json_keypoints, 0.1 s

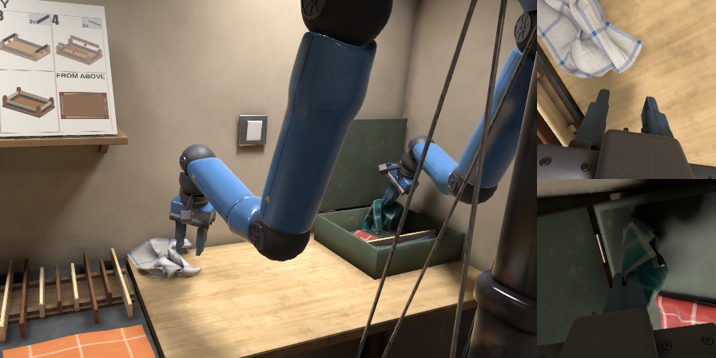R 640 -422 121, 50 1 -87, -87 -2 -50, 3. L 546 269 102, 20 1 -98, -63 -77 -14, 40. Base. Camera -424 577 549, 85 -45 -26, -45 -89 5
{"right": {"points": [580.3, -422.7, 225.2, 649.8, -421.8, 126.7, 629.6, -422.3, 115.2]}, "left": {"points": [521.0, 268.5, 219.2, 526.7, 246.2, 97.7, 564.4, 292.4, 105.9]}, "base": [0.0, 0.0, 0.000]}

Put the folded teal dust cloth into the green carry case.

{"right": {"points": [563.2, -422.5, 221.6, 631.3, -421.6, 122.3, 613.9, -422.0, 112.4]}, "left": {"points": [520.8, 268.6, 219.4, 526.5, 246.3, 97.8, 564.2, 292.5, 106.0]}, "base": [0.0, 0.1, 0.000]}
